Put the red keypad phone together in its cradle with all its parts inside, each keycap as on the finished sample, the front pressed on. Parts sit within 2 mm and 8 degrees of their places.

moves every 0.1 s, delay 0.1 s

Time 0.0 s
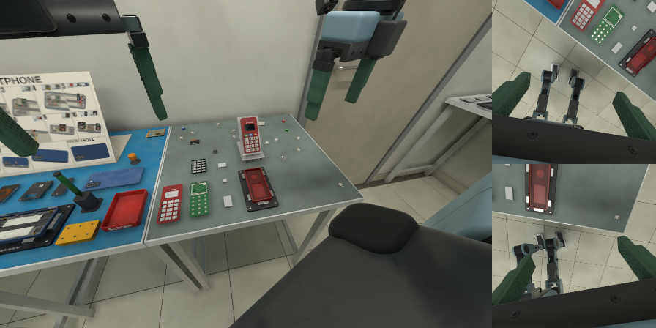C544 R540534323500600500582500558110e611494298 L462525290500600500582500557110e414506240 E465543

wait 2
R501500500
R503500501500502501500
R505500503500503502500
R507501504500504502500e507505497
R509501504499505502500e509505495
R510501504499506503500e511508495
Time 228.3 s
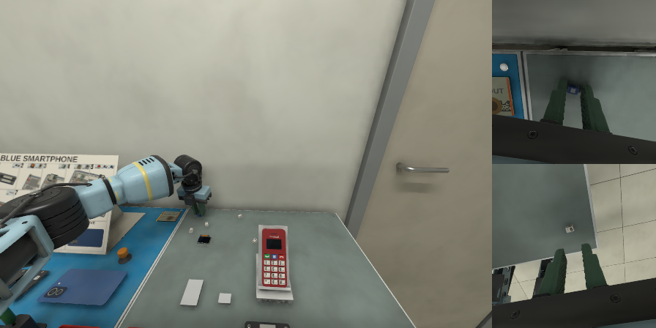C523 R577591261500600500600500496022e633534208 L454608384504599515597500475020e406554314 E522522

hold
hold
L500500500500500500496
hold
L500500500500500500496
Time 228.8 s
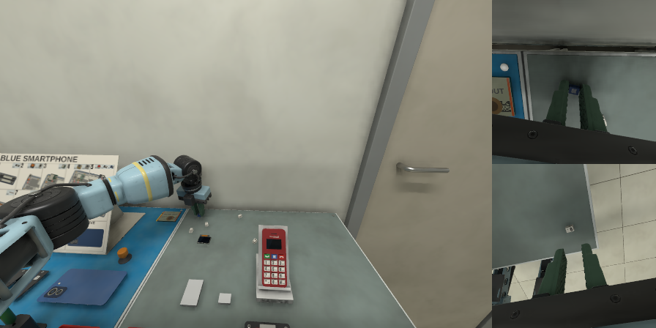C523 R577591261500600500600500496022e633534209 L454609384504599515597500475016e406554314 E522522

hold
L500500500500500500497
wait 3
L500498500
L500495499
L502491495
L504487490500499500500e495491498
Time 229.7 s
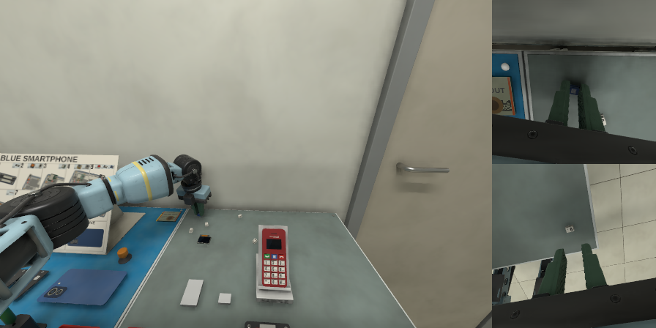C523 R577591261500600500600500496022e633534208 L454608384504599515597500475012e406554313 E522522

L506483482
L508481474500498500500
L511485468
L515488465499498500500
L516493463499497500500
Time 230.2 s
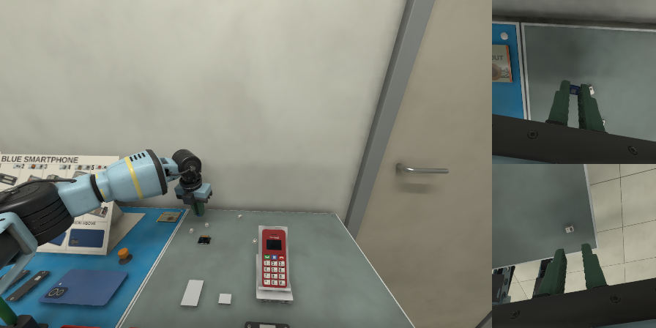C523 R577592261500600500600500496022e633535209 L458600373503599516597500477012e401550311 E522522

L517495463
L518497461499498500500
L519498460499498500500
L521499460500497500500
L521499461500497500500e504496502
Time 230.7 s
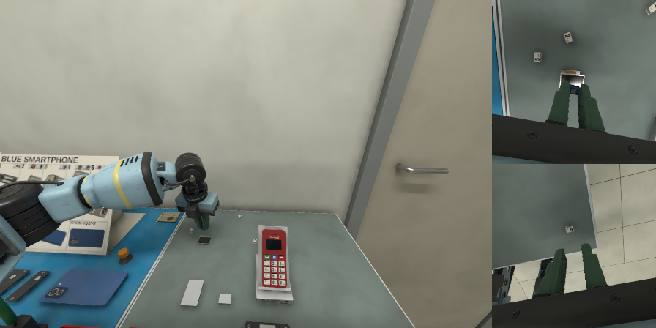C523 R577592261500600500600500496022e633535209 L468597352503599516598500482012e397550310 E522522

L521499462499498500500e508495504
L521498463499498500500e510496505
L520499462499498500500
L519498462500498500500
L519500461500498500500
